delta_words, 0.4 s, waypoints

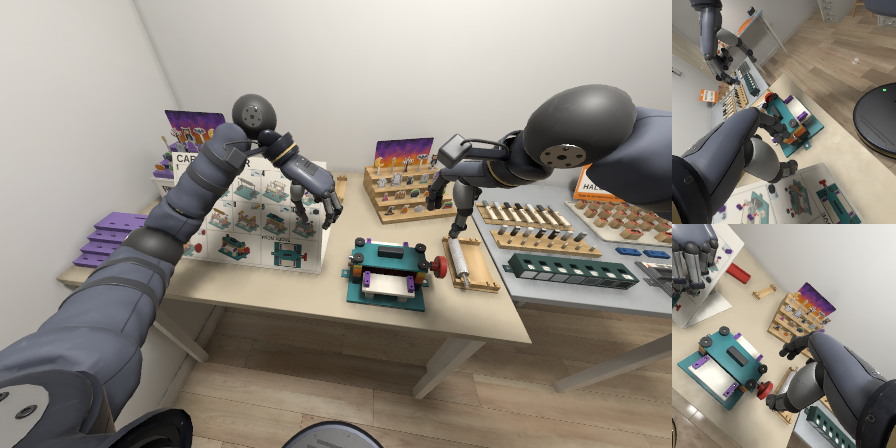R 203 271 322, 1 100 0, -10 0 100, 65, tips 15 6 124, 24 84 125, 6 88 125, -10 40 66, -22 39 60. L -45 318 369, 0 100 0, -96 0 28, 35, tips 15 -22 125, 24 -71 126, 6 -72 125, -10 -40 66, -21 -39 60. Base. Camera 522, 0 67 74, 100 0 0

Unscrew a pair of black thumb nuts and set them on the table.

R down 83 tipaway 0 close 28t500515500i500487500m500487500r500500500l500501501 L right 83 down 9 near 23 cw 38t500500500i500500500m500500500l500500500 B500500500
